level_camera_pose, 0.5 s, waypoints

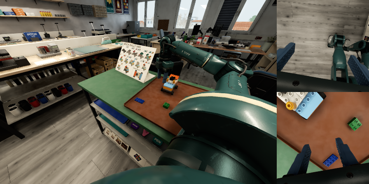R 148 291 523, 1 100 0, 35 0 -94, 52. L -407 276 -142, 0 100 1, 71 0 70, 110. Base. Head -44 37. Camera 1299, 0 60 80, 100 0 0
R537573381501600500535500406052 L398569214500600501571500570110 B500500500 E500500

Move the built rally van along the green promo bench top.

R562576400501600500581499441080 L398569215
